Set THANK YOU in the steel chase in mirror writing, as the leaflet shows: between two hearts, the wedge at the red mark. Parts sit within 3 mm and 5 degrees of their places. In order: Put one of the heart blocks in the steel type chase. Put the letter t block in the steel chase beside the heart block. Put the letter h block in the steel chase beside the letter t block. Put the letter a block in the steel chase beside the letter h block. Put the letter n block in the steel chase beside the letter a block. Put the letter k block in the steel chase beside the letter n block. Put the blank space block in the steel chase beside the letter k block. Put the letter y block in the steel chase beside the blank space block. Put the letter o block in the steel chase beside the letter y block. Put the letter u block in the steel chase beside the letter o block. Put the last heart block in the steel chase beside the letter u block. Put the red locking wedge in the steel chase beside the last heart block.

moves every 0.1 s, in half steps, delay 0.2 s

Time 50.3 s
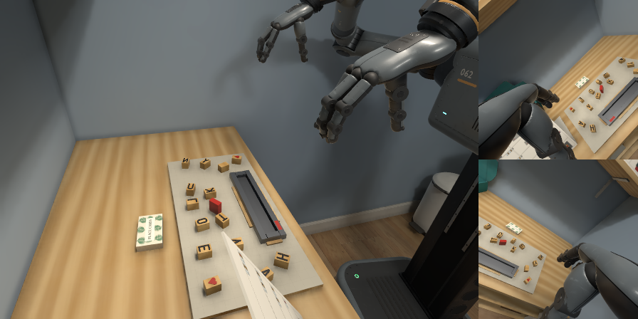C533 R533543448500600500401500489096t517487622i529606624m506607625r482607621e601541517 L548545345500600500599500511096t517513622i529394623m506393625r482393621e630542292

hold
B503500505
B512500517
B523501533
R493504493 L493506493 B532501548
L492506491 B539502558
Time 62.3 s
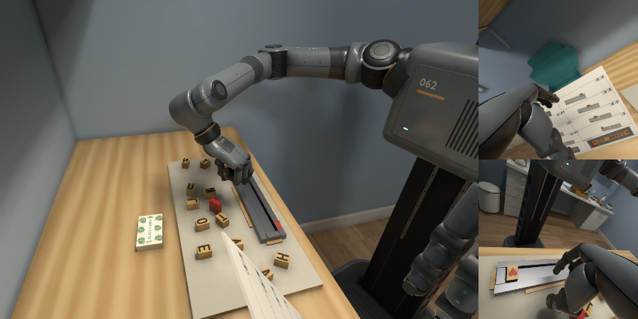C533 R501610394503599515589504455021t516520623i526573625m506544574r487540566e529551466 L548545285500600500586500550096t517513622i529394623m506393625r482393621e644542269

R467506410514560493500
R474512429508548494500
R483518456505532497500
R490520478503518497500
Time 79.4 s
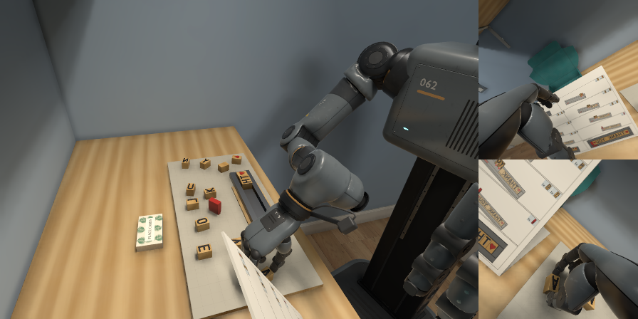C533 R517620335500600500408500460015t517524623i525568625m506543575r487540566e550600432 L548545285500600500586500550096t517513622i529394623m506393625r482393621e644542269

R498466533500460500500t501509498i499491497m500500497r500500497e479484554
R497460546500444500500t501510498
R496468555499432499500t501510498i499490498m500500497r500500497
R495484563500426497500m500500497r500500497
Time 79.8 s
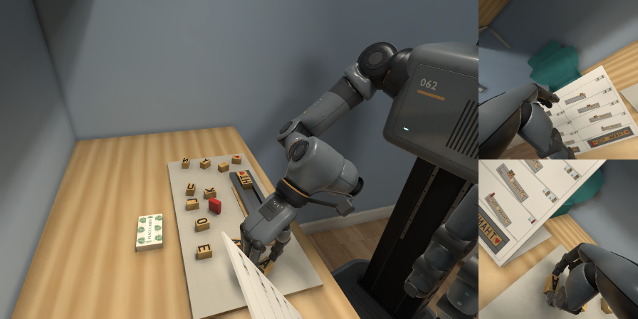C533 R517615339500600500417500445014t517524623i525566625m506543573r487540565e547598438 L548545284500600500586500550096t517513622i529394623m506393625r482393621e644542269

R495494563500424500500m500500497r500500497
R495498563500422500500t502510498m500500497r500500497
R495498563501422499500
R495498563500422497500m500500497r500501497
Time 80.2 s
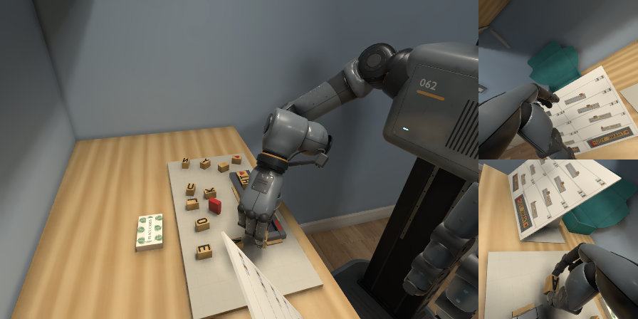C533 R516611352499600500458500409013t516525623i525566625m506543569r487540561e545592458 L548544285500600500587500550096t517513622i529394623m506393625r482393621e644542269

R495500563499422499500e493466532
R494500564499422499500e493474517
R495500563501422499500m500501498r500501499e488476505
R495498563501422499500e483478495
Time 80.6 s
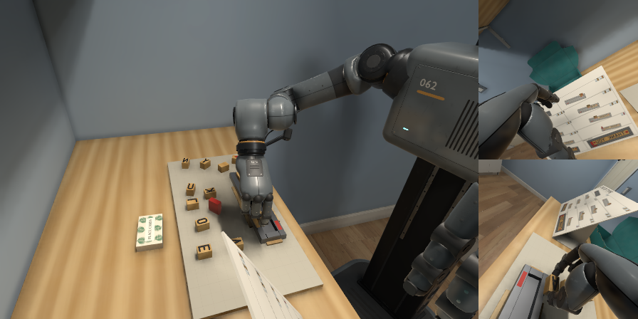C533 R516611366499600500516500401013t516525623i525566625m506544566r487541558e543582470 L548544285500600500586500550096t517513622i529394623m506393625r482393621e644542269

R495498563501422499500
R495500563503422497500
R495500563503422497500
R497500561501422499500e476458494
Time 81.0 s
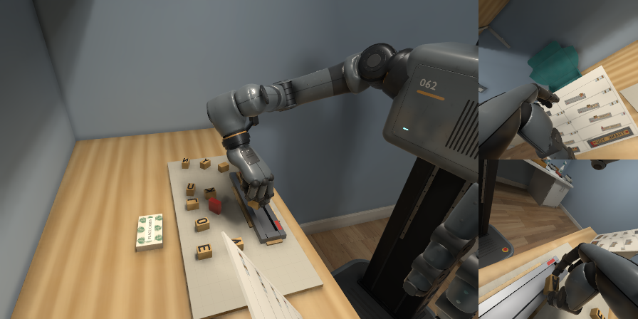C533 R515611380499600500569501427014t516525623i525566625m506545564r487542557e541578470 L548545285500600500586500550096t517513622i529394623m506393625r482393621e644542269

R497500558501426499500e472436502
R496500553503436500500e475434504
R497506540503452500500e482452500
R499510526501470499500e489468498
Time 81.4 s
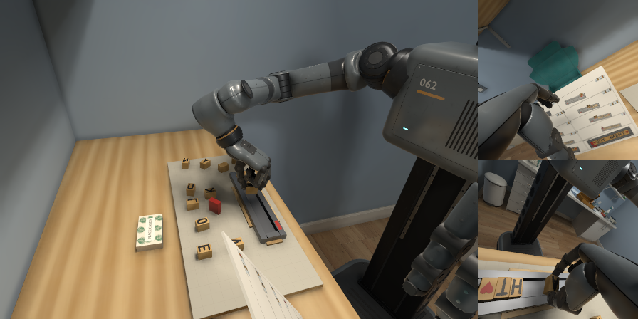C533 R514611394499600500597500477014t516525623i525566625m506545564r487542557e536569470 L548544285500600500586500550096t517513622i529394623m506393625r482393621e644542269

R499508513501484499500e494484498
hold
hold
hold
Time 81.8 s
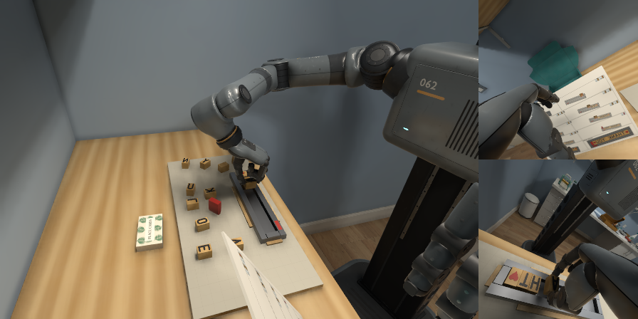C533 R513613400500600500600500503014t516525623i525566625m506545564r487542557e533561470 L548545285500600500586500550096t517513622i529394623m506393625r482393621e644542269

hold
R497506503500502500500
R498514506501504499500e499492501
R498518506501502499500e497488500
R498518506e499492501
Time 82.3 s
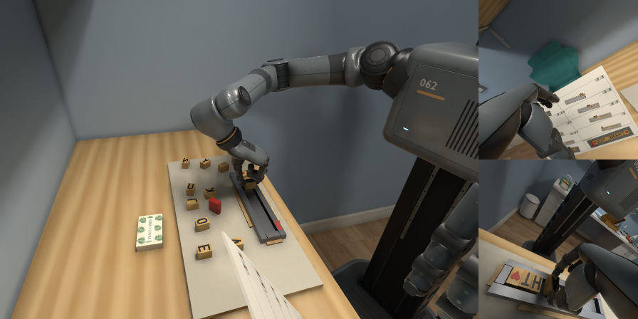C533 R513614400500600501600500502014t516525623i525566625m506545564r487542557e533562470 L548545285500600500586500550096t517513622i529394623m506393625r482393621e644542269

R500514506t503510498i499490497r500501499e500496503
R499508504t502508499i499493498r500501500
R500504503t501503499i500498499
Rt499500500i500501500r500499501
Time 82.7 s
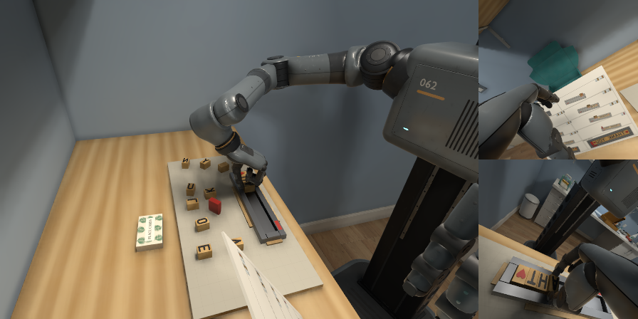C533 R513617401501600501600499502014t516525623i525566625m506545564r486543556e533560470 L548545285500600500586500550096t517513622i529394623m506393625r482393621e644542269

R500502500t500499500i500501500r500499500
Rt500498500i500501500
Rt500497500i500502500
Rt500495500i500506500m500500502r500500502
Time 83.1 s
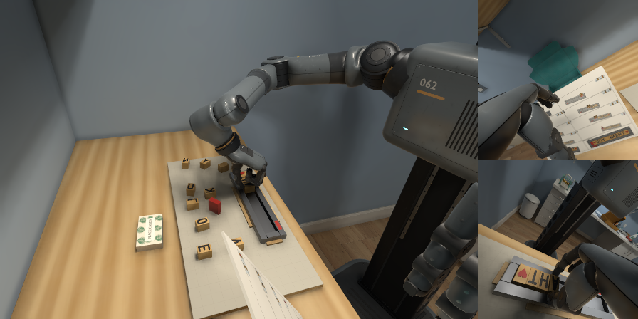C533 R513618402501600501600499502016t516524623i525568625m506545564r487542557e533560470 L548545285500600500586500550096t517513622i529394623m506393625r482393621e644542269

Rt501497500i501505500m500499505r500499505
Rt501499500i500503500m500499507r500498506
R500498500m500500507r500499506
R500488500m500500505r500500505
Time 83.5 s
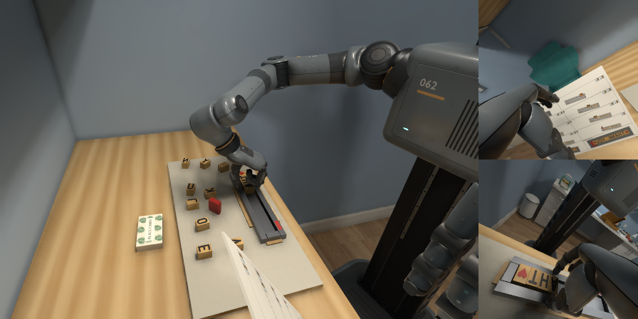C533 R513618402501600501600499502022t516520623i526573625m506544568r487541560e533560470 L548545285500600500586500550096t517513622i529394623m506393625r482393621e644542269

R499478501500502500500m500500503r500500503
R491476508500510500500m500500502
R480480514500520500500r500500501
R462490525500538500500
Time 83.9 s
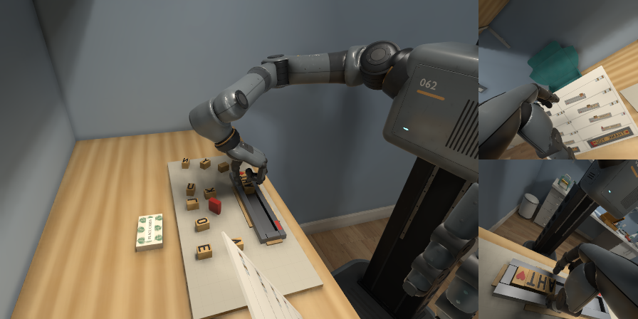C533 R512615402501600501600499500022t517520623i526573625m506543574r487540566e533559471 L548545284500600500586500550096t517513622i529394623m506393625r482393621e644542269

R448498534500556500500
R436500542499568501500
R431500545499574501500
R429500547499576501500
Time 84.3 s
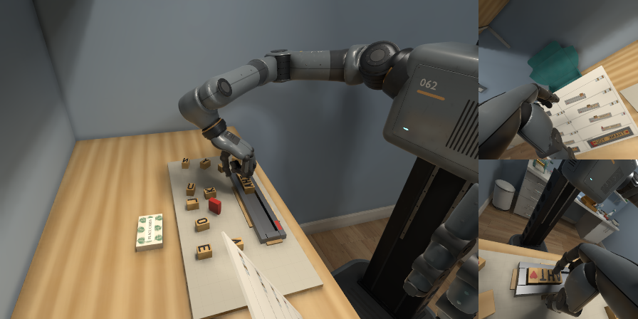C533 R503613408501600501594499467022t517520623i526573625m506544575r487540567e535556476 L548545284500600500586500550096t517513622i529394623m506393625r482393621e644542269

R429500547500576503500e520474531
R428500548500576503500e522472530
R428500548499576501500e522476527
R428500548499576501500e520480523
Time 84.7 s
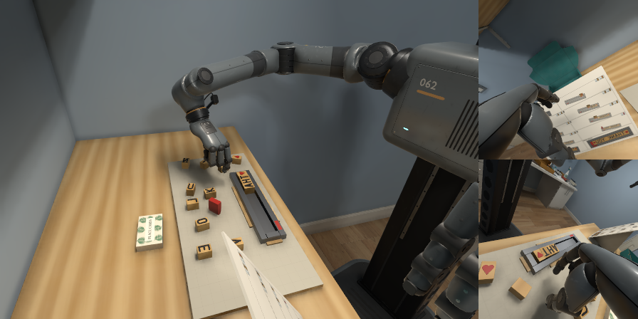C533 R487613418500600501560500420022t517520623i526573625m506544575r487540567e540551483 L548545285500600500586500550096t517513622i529394623m506393625r482393621e644542269

R429500547501576501500e518476522
R436500542501570501500
R443500538500562503500
R456504528500546503500
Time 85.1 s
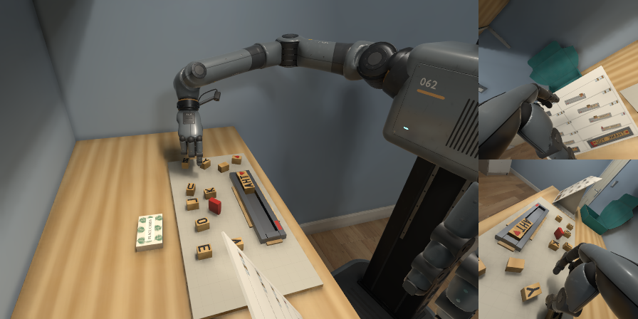C533 R471613429501600500506500400022t517520623i526573625m506544575r487540567e544546488 L548545285500600500586500550096t517513622i529394623m506393625r482393621e644542269

R473510519499530501500
R488506508499514501500
R496502502
R500500500501500501500
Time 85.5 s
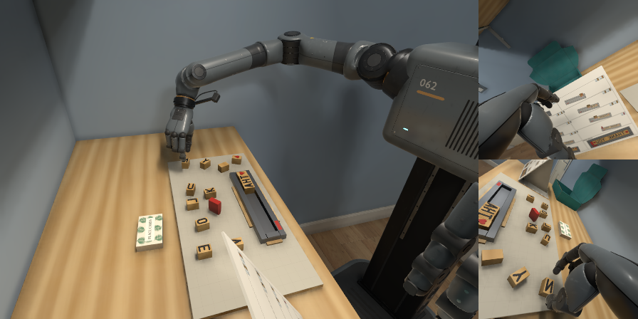C533 R463614434500600500475500403022t517520623i526573625m506544575r487540567e546545490 L548544285500600500586500550096t517513622i529394623m506393625r482393621e644542269

hold
hold
hold
hold
R501500499
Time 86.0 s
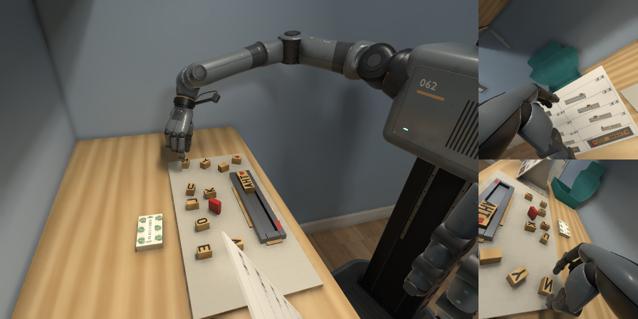C533 R463614434499600500474500403022t517520623i526573625m506544575r487540567e546545490 L548545285500600500586500550096t517513622i529394623m506393625r482393621e644542269

hold
R501500499
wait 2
R501504499
R501510496499502499500
R501514496
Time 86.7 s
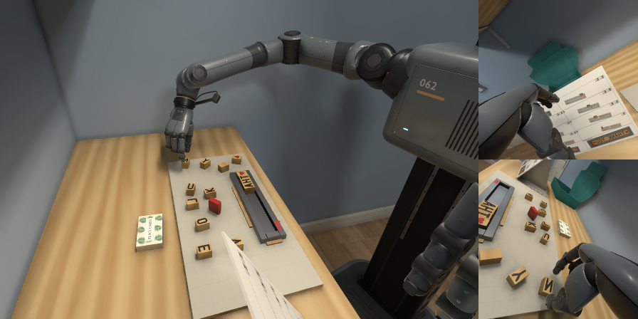C533 R463614434499600500474500403022t517520623i526573625m506544575r487540567e546545490 L548545285500600500586500550096t517513622i529394623m506393625r482393621e644542269

R500518500
R500518500
R500516500t500502500i500496500
R500512500t500505500i499494500
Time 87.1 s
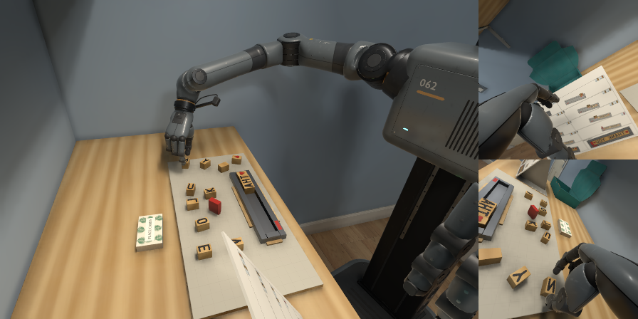C533 R463617433500600499473499404022t517520623i526573625m506544575r487540567e545546490 L548545285500600500586500550096t517513622i529394623m506393625r482393621e644542269

R500506500i499494500
Rt500504500i499494500
R500498500t500500501i500499499
R500488500t501503500i500496499
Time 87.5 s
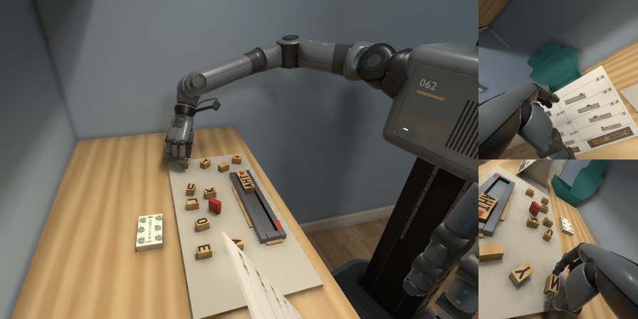C533 R463620433500600499473499404016t517524623i525568625m506544575r487540567e545548489 L548545285500600500586500550096t517513622i529394623m506393625r482393621e644542269

R501476499501498499500t501507499i499492498m500500497r500500497
R509464492501490499500t501511497i499490497
R522458484500478500500m500500497r500500497
R538458472500462500500t501512497i499489497m500500497r500500497
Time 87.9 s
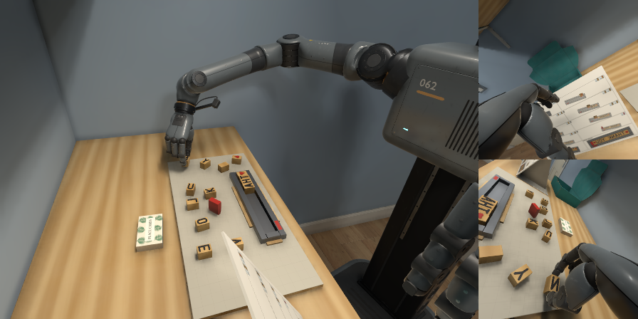C533 R463617433500600500474500403015t517524624i525566625m506544574r487540566e545547489 L548545285500600500586500550096t517513622i529394623m506393625r482393621e644542269

R554464460500444500500t502511498m500500497r500500497
R565480451500432500500m500500497r500500497e487502488
R573494444501426499500
R576500441501422499500m500500497r500501497
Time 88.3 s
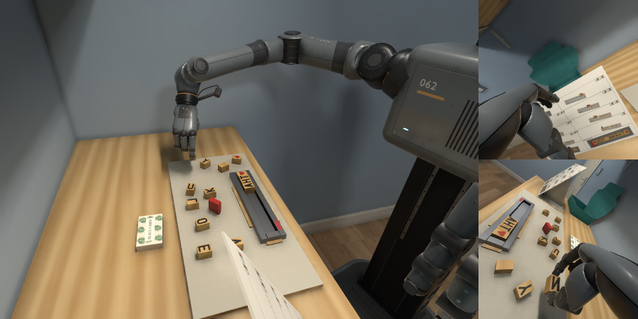C533 R471608427500600500502500400013t515525623i525565625m506544570r487540562e545545489 L548544285500600500586500550096t517513622i529394623m506393625r482393621e644542269

R576500441500420497500
R577500443500420497500m500500497r500501498
R576500444500422500500
R577502443500422500500t503511498m500501498r500501499
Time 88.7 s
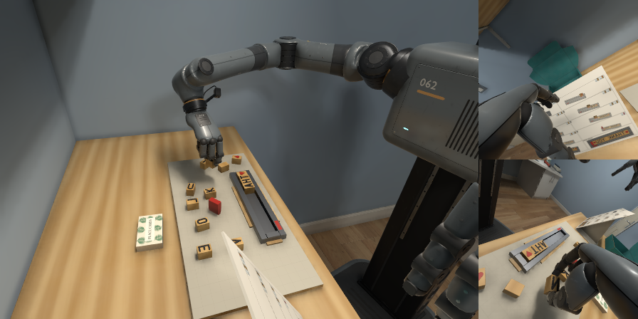C533 R487608415500600501557501418013t516525623i525565625m506544566r487541558e541549484 L548545285500600500586500550096t517513622i529394623m506393625r482393621e644542269

R576506441500424497500e472524454
R569514446501428499500
R562520454501436499500
R546518466501452499500
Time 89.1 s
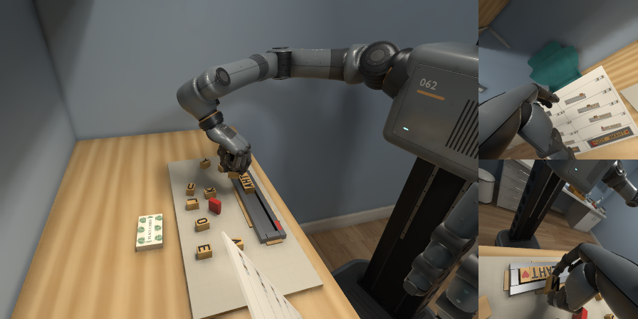C533 R504608403499600500593501464014t516525623i525565625m506545564r487542557e535554476 L548545285500600500586500550096t517513622i529394623m506393625r482393621e644542269

R528512480500470500500
R516508490499486499500
hold
hold
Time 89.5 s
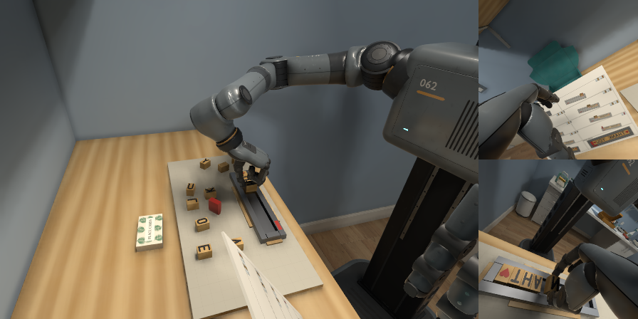C533 R514612395500600501600500501014t516525623i525565625m506545564r486542557e531559467 L548545284500600500586500550096t517513622i529394623m506393625r482393621e644542269

hold
hold
hold
R499508504
R499516507500498503500
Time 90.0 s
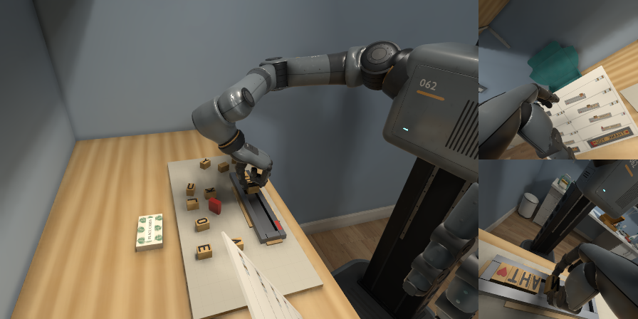C533 R515612395500600500600500503014t516525623i525565625m506545564r486542557e531560467 L548545285500600500586500550096t517513622i529394623m506393625r482393621e644542269

R499518507
R500516506
R499514504
R499510504t502508498i499492498
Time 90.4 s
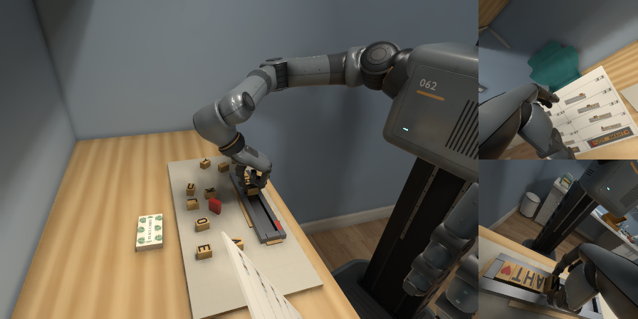C533 R515615396499600500600501504014t516525623i525565625m506545564r486542557e532561468 L548545285500600500586500550096t517513622i529394623m506393625r482393621e644542269

R499504504t501503499i500497499
R499502501t500499500i500501500
Rt500499500i500501500
Rt500498500i500502500
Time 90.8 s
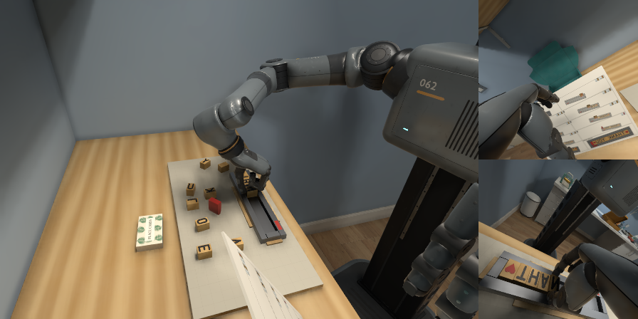C533 R514618397499600500600501503014t516524623i525566625m506545564r486542557e532561468 L548545285500600500586500550096t517513622i529394623m506393625r482393621e644542269

Rt500498500i500502500
Rt500496500i500505500m500500502r500499501
Rt500497500m500499505r500499505
Rm500500506r500498506
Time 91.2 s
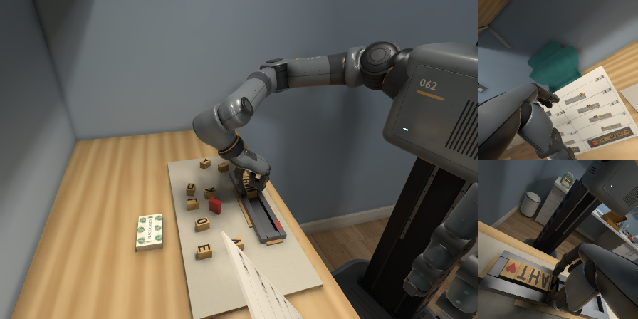C533 R514618397499600500600501503018t516522623i525568625m506545564r486542557e532562468 L548545285500600500586500550096t517513622i529394623m506393625r482393621e644542269

R501498501t501500500m500500506r500499506
R501488501m500500506r500499505
R497478500
R486476498500498500500r500500502
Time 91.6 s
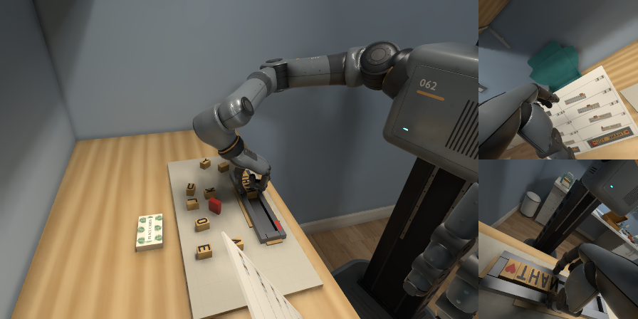C533 R514618397499600500600501503022t516520623i526572625m506544570r487540563e532561468 L548545285500600500586500550096t517513622i529394623m506393625r482393621e644542269

R469482499500496500500m500500501e489490482
R443492498501494499500e479476466
R422498498501492499500e474466453
R412500497500492500500e472470441
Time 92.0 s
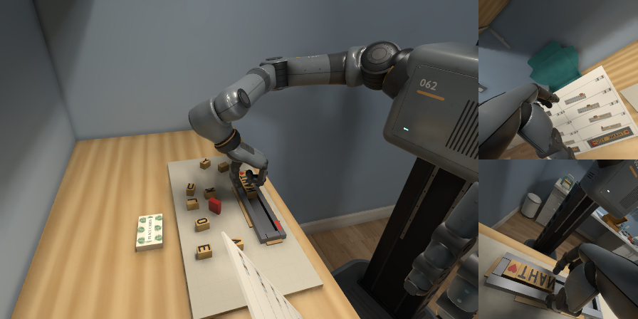C533 R511613397499600500600501505022t517520623i526573625m506544574r487540566e531559467 L548544285500600500586500550096t517513622i529394623m506393625r482393621e644542269

R412502497500492500500e476470436
R432504499501492501500e482472444
R456506498500494503500
R479506500
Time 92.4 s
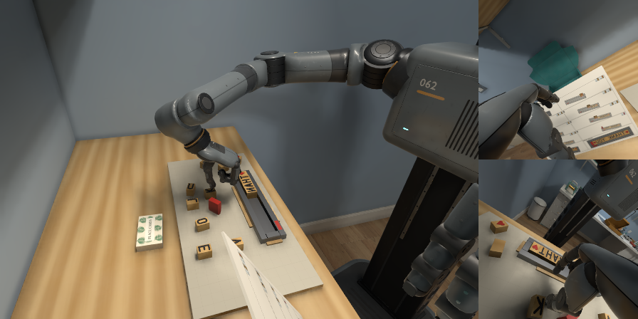C533 R492613396501600501599499511022t517520623i526573625m506544575r487540567e525553454 L548545284500600500586500550096t517513622i529394623m506393625r482393621e644542269

hold
hold
hold
R501508499
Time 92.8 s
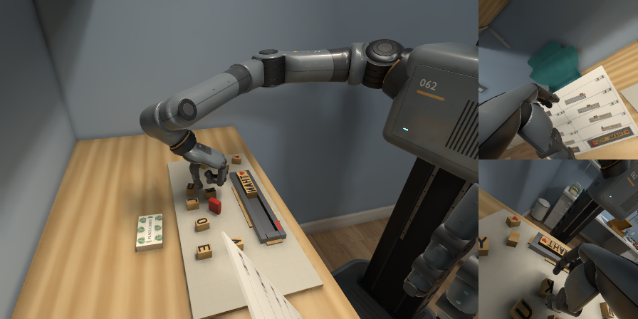C533 R486614396500600501599500513022t517520623i526573625m506544575r487540567e524552448 L548545285500600500586500550096t517513622i529394623m506393625r482393621e644542269

R501516499
R500522500
R500522500t500502500i500497500
R500516500t500505500i500494500
